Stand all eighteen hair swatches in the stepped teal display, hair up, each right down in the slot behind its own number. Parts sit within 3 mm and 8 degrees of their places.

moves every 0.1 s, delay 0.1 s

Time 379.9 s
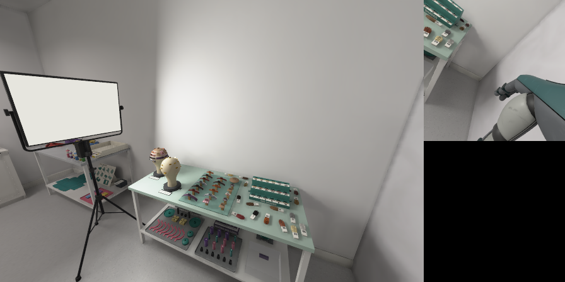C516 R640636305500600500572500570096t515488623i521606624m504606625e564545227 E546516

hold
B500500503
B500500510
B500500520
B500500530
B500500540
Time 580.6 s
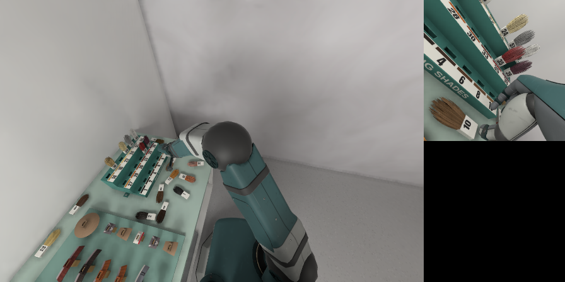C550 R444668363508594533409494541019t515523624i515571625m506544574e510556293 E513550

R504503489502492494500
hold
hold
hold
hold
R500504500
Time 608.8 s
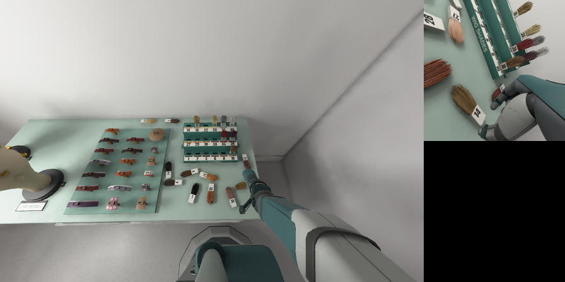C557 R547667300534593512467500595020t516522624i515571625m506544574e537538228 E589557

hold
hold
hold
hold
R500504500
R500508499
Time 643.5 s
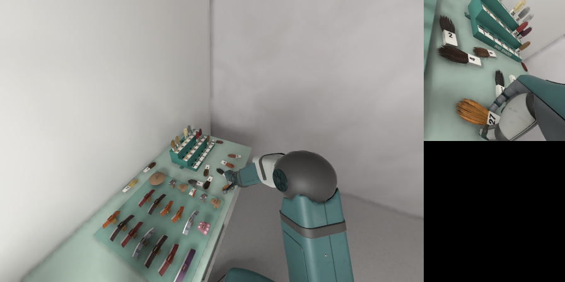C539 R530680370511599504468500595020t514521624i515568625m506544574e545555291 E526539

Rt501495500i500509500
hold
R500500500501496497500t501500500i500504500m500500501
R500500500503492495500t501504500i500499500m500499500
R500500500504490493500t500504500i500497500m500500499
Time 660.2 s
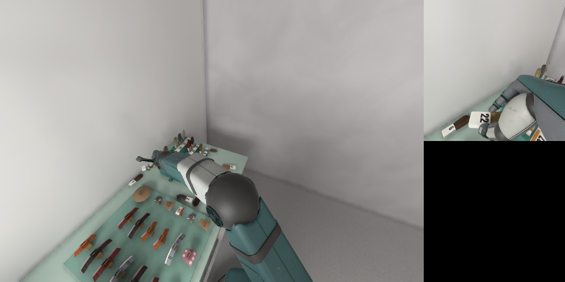C539 R427640375438578500500500600014t516524625i515562626m507544571e514563285 E526539

R545500524500508500500
R546500524500508499500
R546500525500508499500
R546501525500508500500
R546503524500508500500
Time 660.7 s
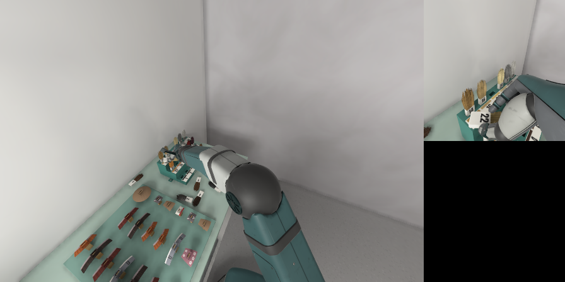C539 R452640388438578509514500599014t516524625i515562626m507544571e523560288 E526539

R546505524500508500500
R544512523500508500500
R542519522500507500500
R540525521500507499500
R538529520500506499500
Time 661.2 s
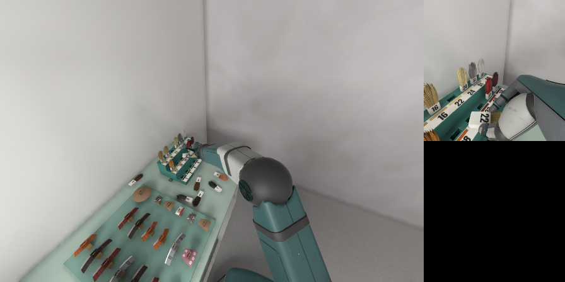C539 R474648400440578517528500596013t516524625i515562626m507544571e530562294 E526539

R537530520500506500500
R537531519500507500500
R537531519500507500500
R537531519501506500500
R537531519501506500500
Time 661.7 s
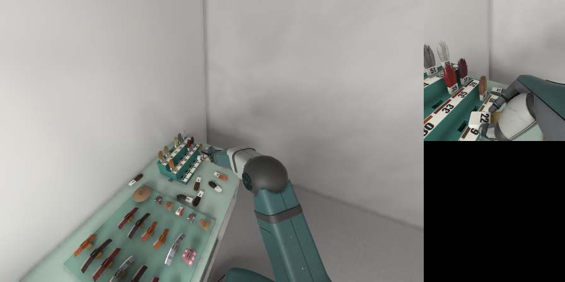C539 R494665411443578524539500592013t516524625i515562626m507544571e535571304 E526539

R536530518500506500500
R528527514500505500500
R518523509500503500500
R509518504501503502500
R505513501504504506500
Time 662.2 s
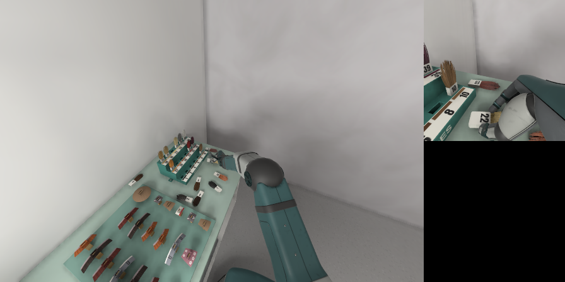C539 R506678417444577529547500588013t516524625i515562626m507544571e538581311 E526539

R503508498507507511500
R502505497509509514500
R502503498509508514500
R501503498507506512500t500502499
R501502499504503507500t500501500i500499500
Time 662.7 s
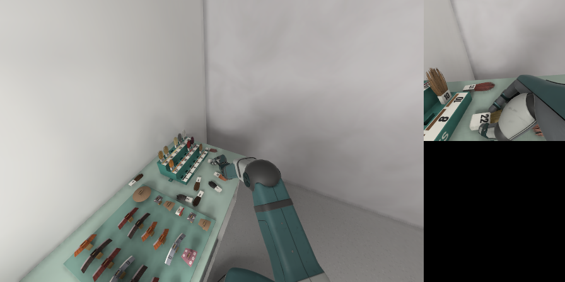C539 R506680417433558547558500582014t516524624i515561626m507544571e538585313 E526539

Rt500499500i500501500
R500500500t500497500i500504500
R500500500500500500500t500495500i499506500
Rt500492500i500513500m500500502
Rt500495500i500513499
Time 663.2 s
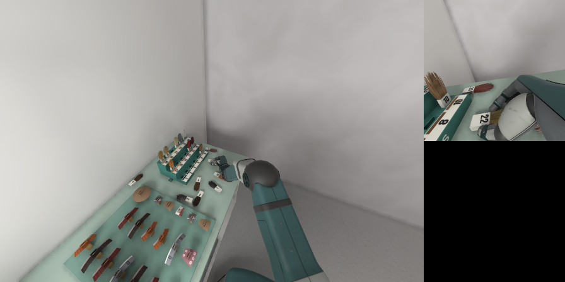C539 R506680417433556548558500581022t516519625i515568626m507544571e538585313 E526539

Rt500501500i500511499
R500499500t500504500i500502500m500500502
R500493500t499505500i500497500
R500488500t499502500
R500485500
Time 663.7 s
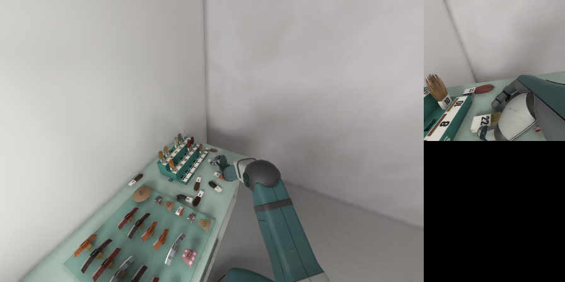C539 R506678417433556548558500581023t515521625i515574625m507544574e538583312 E526539

R500486500i500499500
R500491500
hold
hold
hold
B502500500
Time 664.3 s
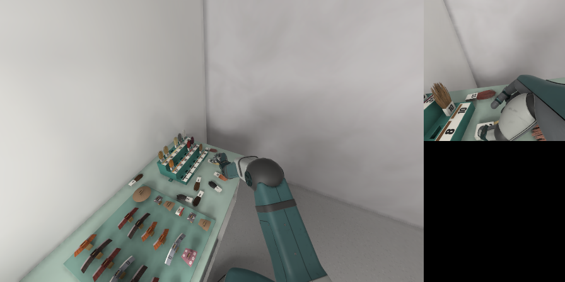C539 R506674417433556548558500581023t515521625i515573625m507544574e539581311 E526539

B507500500
R500500500 B514500500
B522500501
B529500502
B536500503
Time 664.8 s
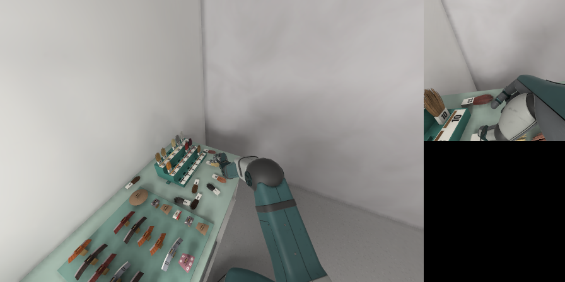C539 R506674417433556548558500581023t515521625i515573625m507544574e539580313 E526539

B543500503
B549501502
B554501502
B558500500
B563500498
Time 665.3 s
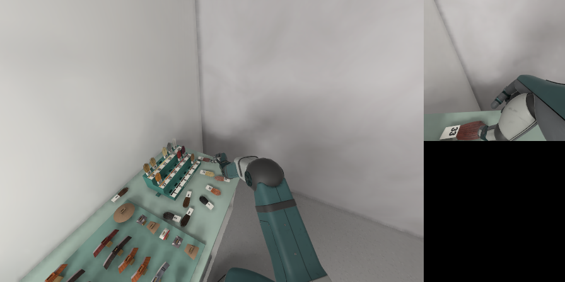C539 R506674417433556548558500581023t515521625i515573625m507544574e540580314 E526539

B566500499
B569501500
B571500499
B572500498
B572500498
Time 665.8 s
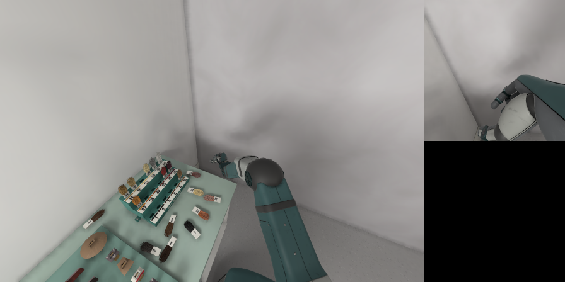C539 R506674417433556548558500581023t515521625i515573625m507544574e541580314 E526539

B571500500
B569500499
B567500499
B565500499
B561500499
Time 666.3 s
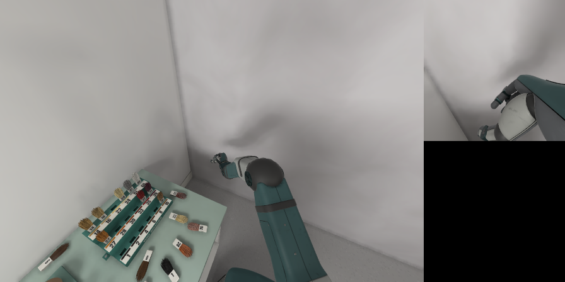C539 R506674417433556548558500581023t515521625i515573625m507544574e540580314 E526539

B557500499
B551500499
B545500499
B539500499
B533500499
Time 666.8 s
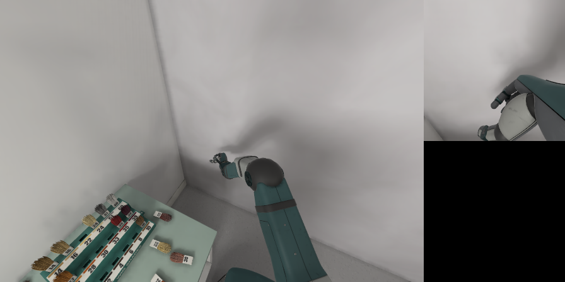C539 R506674417433556548558500581023t515521625i515573625m507544574e539580312 E526539

B526500500
B518500500
B510500500
hold
hold
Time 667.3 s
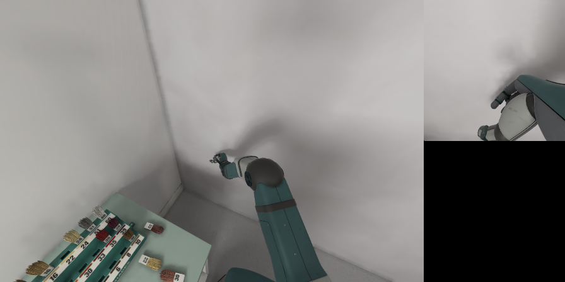C539 R506674417433556548558500581023t515521625i515573625m507544574e538580311 E526539

B500500500
E510503
E533510
E566519
E599528
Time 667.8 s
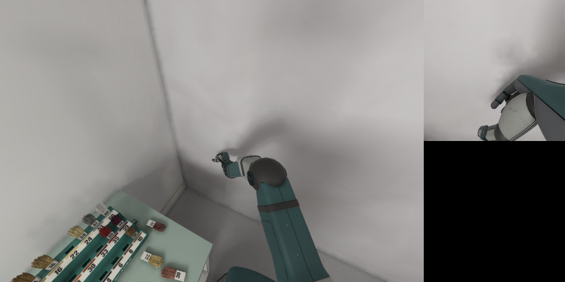C540 R520673416436556553564500577023t515521625i515573625m507544574e545580308 E530540

E625536
E641540
E644541
E633538
E611532
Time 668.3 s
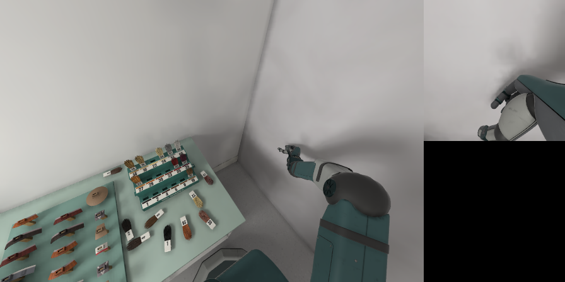C552 R635670365485556581598500519023t515521625i515573625m507544574e585576265 E569552

E579523
hold
hold
hold
hold
